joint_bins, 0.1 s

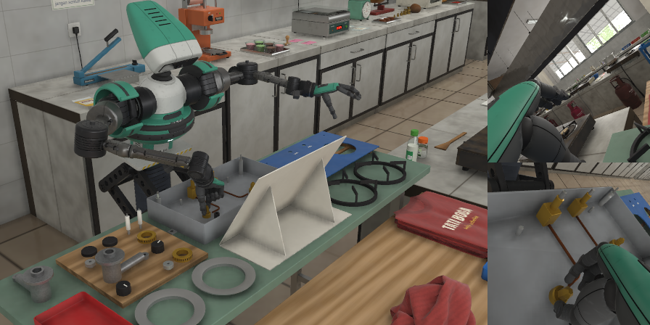R joints 107 55 -104 90 131 -78 -90, 479 -203 41, 0 0 -100, -45 89 0, 15, tips 15 26 124, 15 68 125, 6 44 74, -10 40 66, -21 39 59. L joints 119 101 -105 122 12 -49 78, 556 495 222, 64 30 -71, -64 -30 -71, 96, tips 15 12 123, 21 -106 124, 4 -106 125, -13 -107 122, -28 -104 102. Torso joints 189. Base. Camera 1584 -1305 872, -60 70 -40, 76 65 0

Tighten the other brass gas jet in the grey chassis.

130 115 124 118 126 109 96 39 128 128 128 128 128 128 128 128 128 128 128 128 128 128 128 128 128 128 128 128 128 128 255 128 128 128 128 128 128 128 128 128 128 128 128 128 128 128 128 128 128 128
